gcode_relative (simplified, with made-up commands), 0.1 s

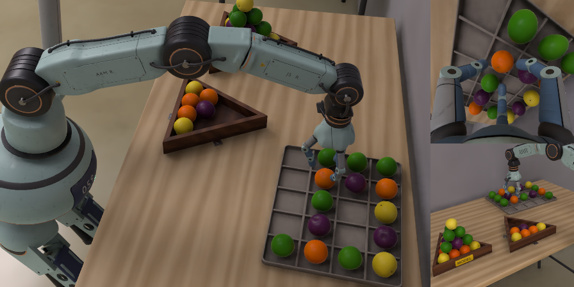R 655 122 82, -1 0 -100, 100 -3 -1, 57, tips 0 -37 146, 31 18 146, -32 18 146. Base. Camera 614 -895 1113, -17 69 -70, 97 24 0

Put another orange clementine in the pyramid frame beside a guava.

G91 G1 X0.2 Y-0.1 Z-3.4 A0.0 B-0.2 C0.0 S57.0
